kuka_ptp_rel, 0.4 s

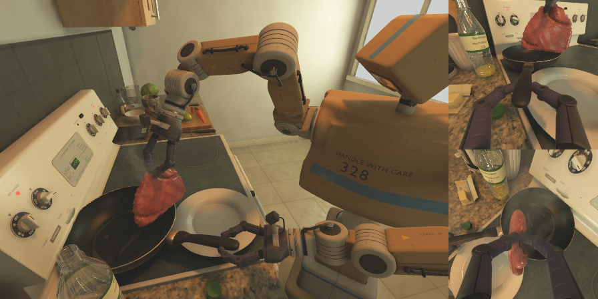R joints 142 -4 103 100 70 15 -96, 439 -511 219, 54 -8 -84, -7 -100 5, 0, tips 0 -15 144, 0 2 141. L joints 90 -17 -116 68 7 -17 -168, 438 -290 92, 36 -90 -24, -93 -37 0, 23, tips 0 20 146, 0 -20 146. Torso joints 472. Camera 723 -107 552, -72 -47 -51, -54 84 -1

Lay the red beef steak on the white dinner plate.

R: PTP_REL {A1 8.96, A2 -1.74, A3 4.01, A4 8.62, A5 0.77, A6 12.63, A7 -21.50}
L: PTP_REL {A1 0.03, A2 -0.02, A3 0.04, A4 -0.11, A5 -0.07, A6 0.11, A7 0.05}
L: GRIP(8.5)
